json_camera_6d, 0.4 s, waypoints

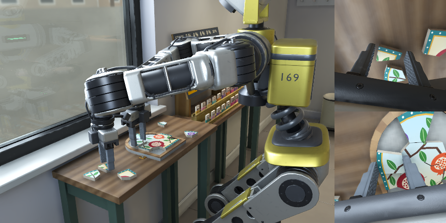R -102 100 1119, 5 93 35, 54 -32 78, 42. L -189 159 991, 3 95 32, 52 26 -81, 51. Base. Camera 488, -3 -95 -32
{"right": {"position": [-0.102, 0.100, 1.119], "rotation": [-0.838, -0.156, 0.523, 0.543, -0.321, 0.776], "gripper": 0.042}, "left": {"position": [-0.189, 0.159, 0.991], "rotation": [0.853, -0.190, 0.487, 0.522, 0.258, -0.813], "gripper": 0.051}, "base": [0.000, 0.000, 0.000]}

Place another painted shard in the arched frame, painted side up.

{"right": {"position": [-0.104, 0.104, 1.118], "rotation": [-0.838, -0.155, 0.523, 0.540, -0.370, 0.756], "gripper": 0.036}, "left": {"position": [-0.188, 0.164, 0.993], "rotation": [0.853, -0.190, 0.487, 0.522, 0.258, -0.813], "gripper": 0.051}, "base": [0.000, 0.000, 0.000]}
